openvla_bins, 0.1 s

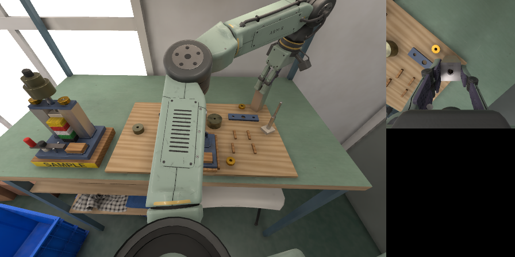R 270 -162 600, -11 57 81, 79 -44 42, 37. Base. Head -17 47. Camera 454, 0 -68 -73

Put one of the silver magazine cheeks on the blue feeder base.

128 126 125 128 128 128 3 128 128 128 128 128
